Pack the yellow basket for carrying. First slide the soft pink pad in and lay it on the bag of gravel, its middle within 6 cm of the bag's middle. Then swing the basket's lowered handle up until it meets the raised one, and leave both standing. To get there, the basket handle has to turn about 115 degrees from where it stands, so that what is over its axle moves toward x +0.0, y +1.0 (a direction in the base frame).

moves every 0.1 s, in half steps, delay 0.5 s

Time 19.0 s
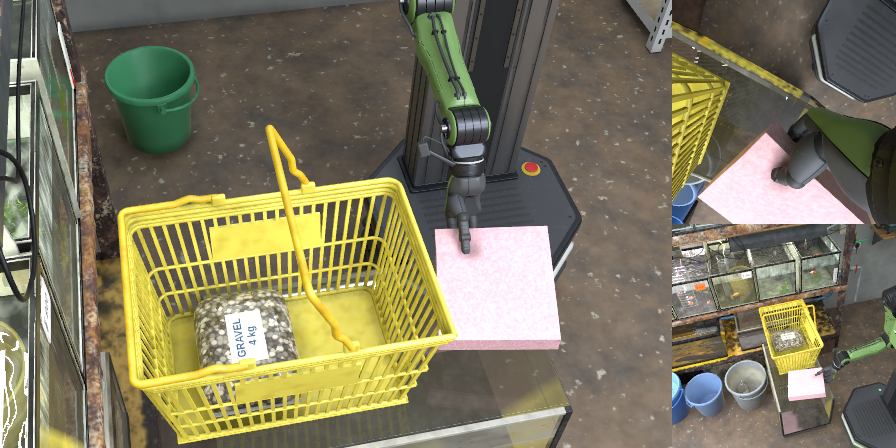C549 R569794491510537407503593537021t516527625i521563625m504563625r487566622e552737594

R481406474468498502500
R461410480470496508500
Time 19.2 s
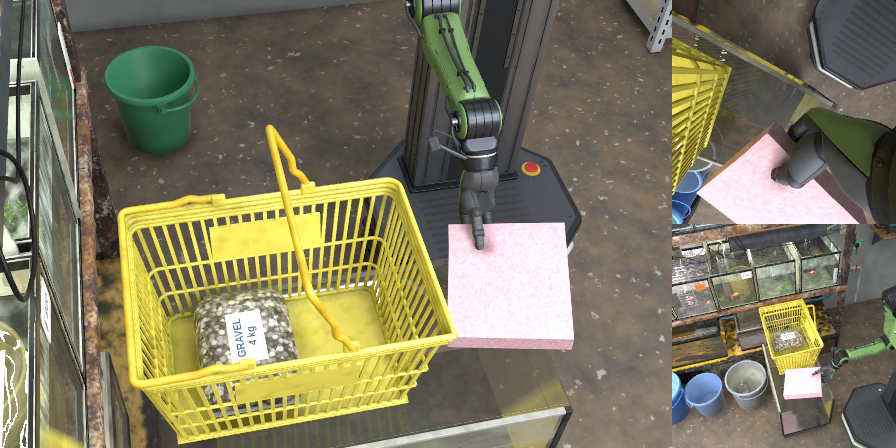C549 R573784487511530405507595531021t516527625i521562625m504563625r487565622e554737594

R440426487480500509500
R428442494490508504500
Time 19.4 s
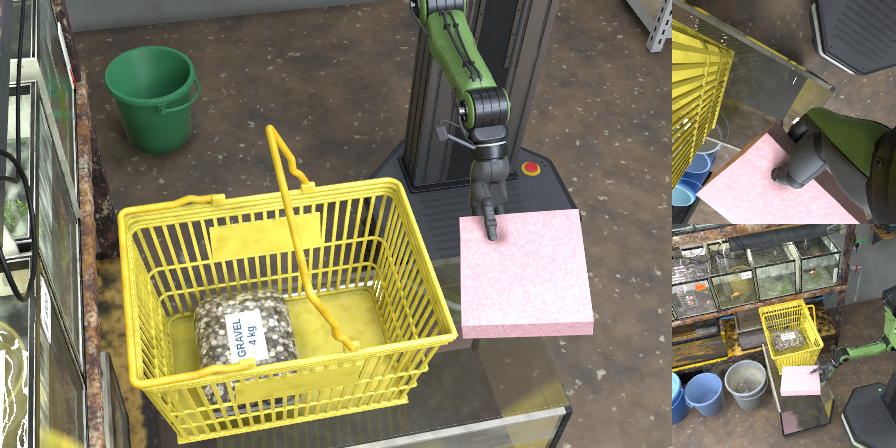C549 R575774483512521403511597522020t516527625i521562625m504563625r487565622e555737595

R426460502500516497500
R434474503507520493500
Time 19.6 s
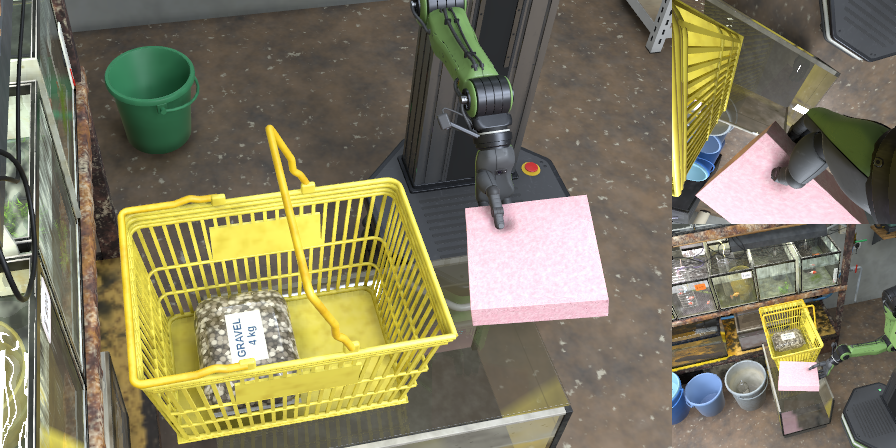C549 R575763480512510401512599511020t516527625i521562625m504563625r487565622e553737595

R446486504508520491500
R462492502507518493500
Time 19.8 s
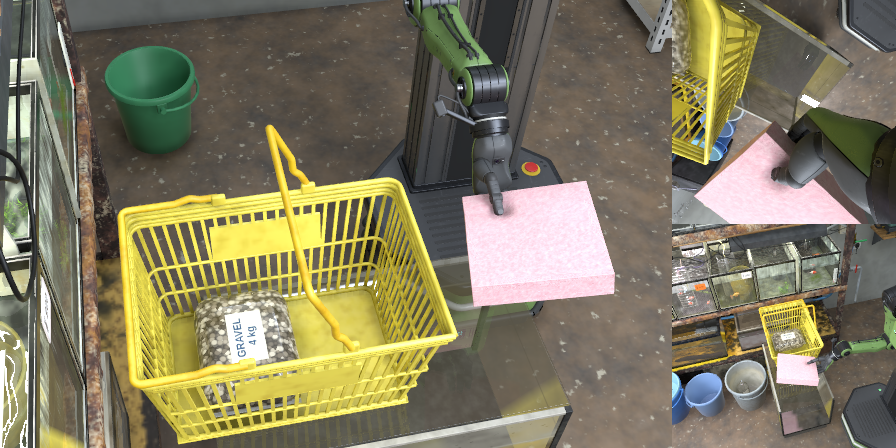C549 R570754478513500401509600502020t516527625i521562625m504563625r487565622e546736595

R479496502504510496500m500496498
hold
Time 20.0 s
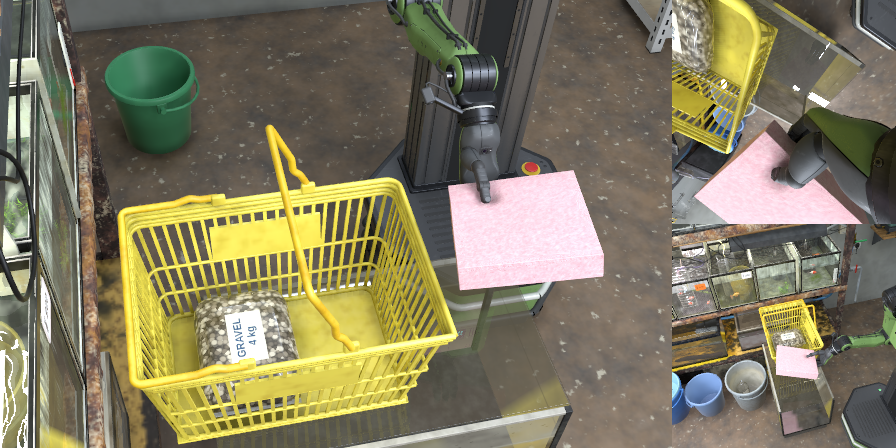C549 R562748478510499400508600499020t516527625i521562625m504563625r487565622e537735594

hold
R499500499
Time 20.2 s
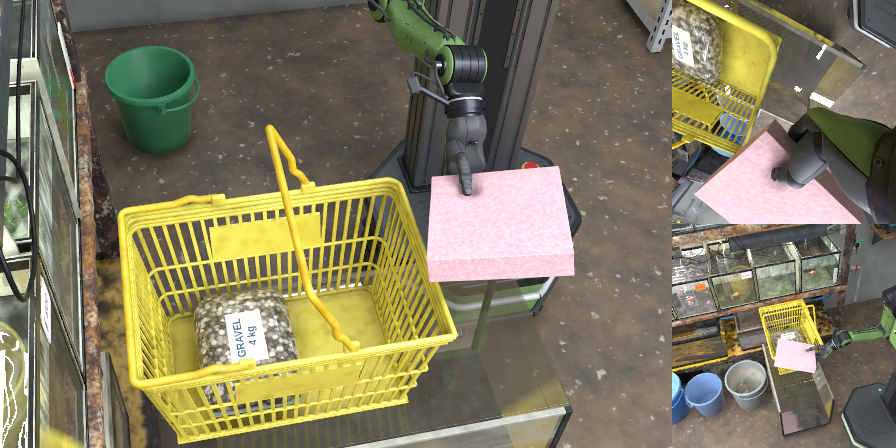C549 R556746478502502400511599502020t516527625i521562625m504563625r487565622e530733592

hold
hold
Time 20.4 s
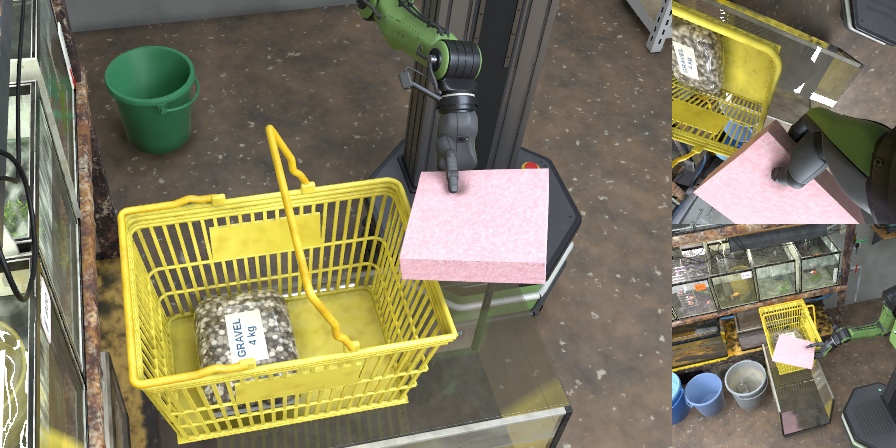C549 R552746479497504400514599504020t516527625i521562625m504563625r487565622e528732591

hold
hold
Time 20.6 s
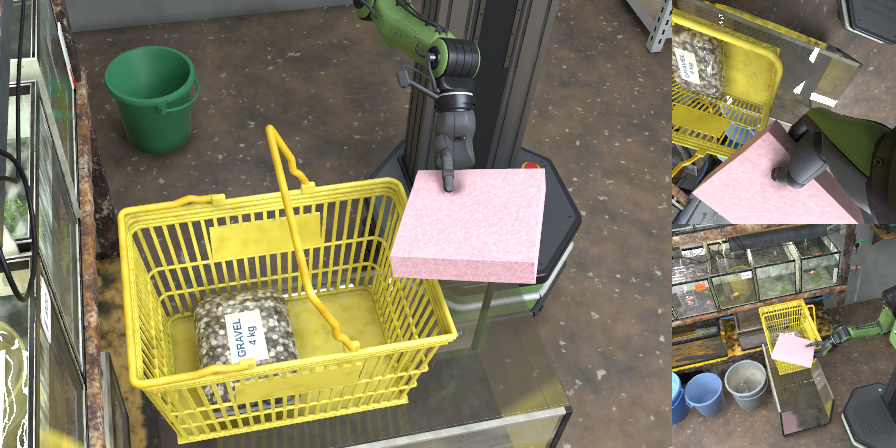C549 R552746479496504400514599504020t516527625i521562625m504562624r487565621e528732591

hold
R486498503504510496500
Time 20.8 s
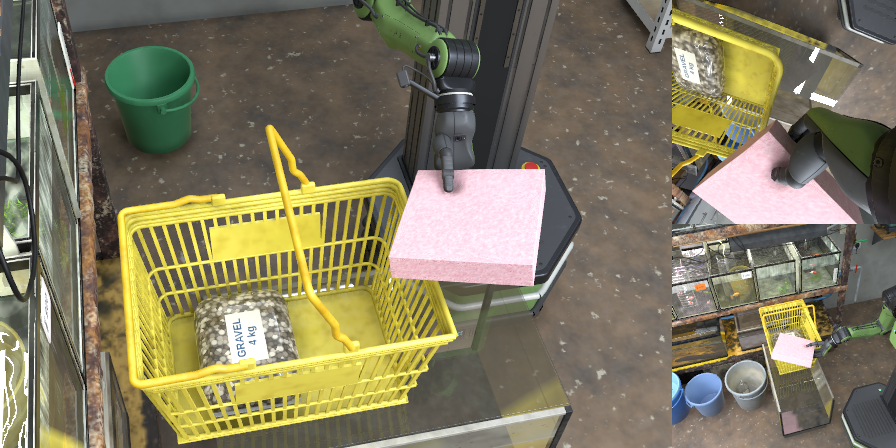C549 R551746479496504400514599504020t516527625i521562625m504562624r487565621e527732591

R473496505508518491500
R462494505511526488500
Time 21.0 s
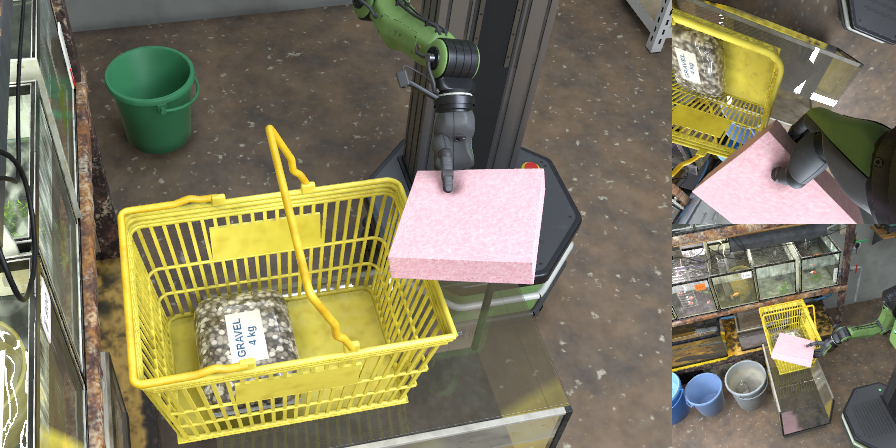C549 R551746479496504400514599504020t516527625i521562625m504562624r487565621e527732591

R458494504511530488500
R458496504510532487500
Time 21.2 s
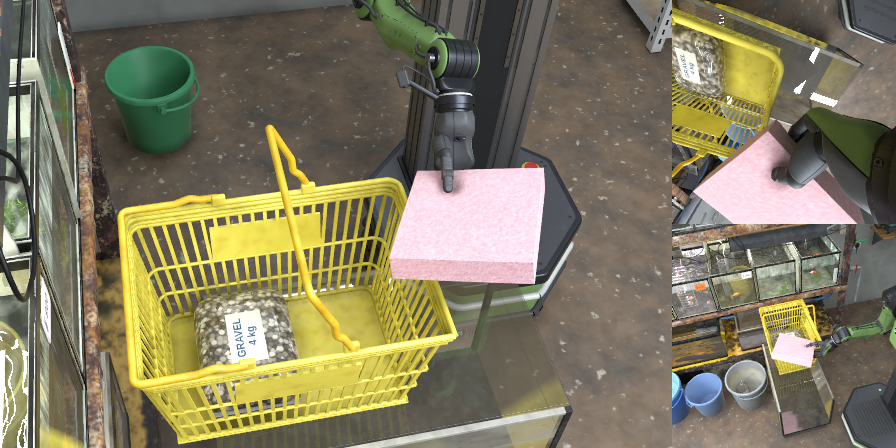C549 R551746479496504400514599504020t516527625i521562625m504562624r487565621e527732591

R459500502510534487500
R460502501508536486500
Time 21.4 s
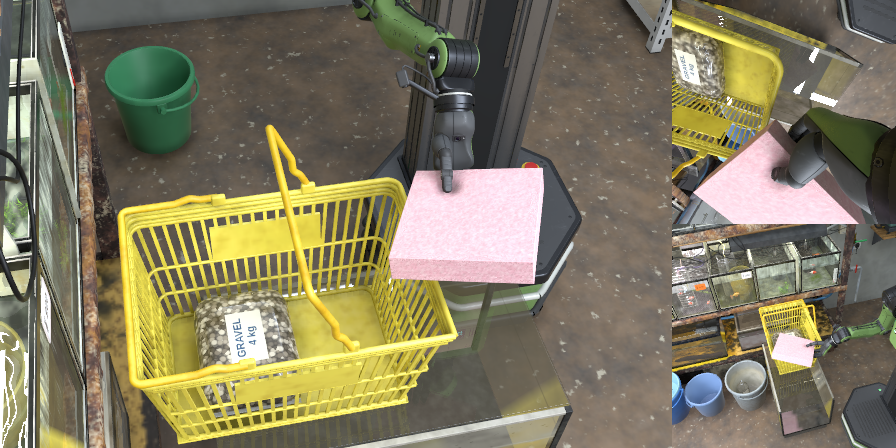C549 R549746479492506401516599505019t515527625i521562625m504562624r487565621e525732590

R463504498507536484500
R465506496505536486500
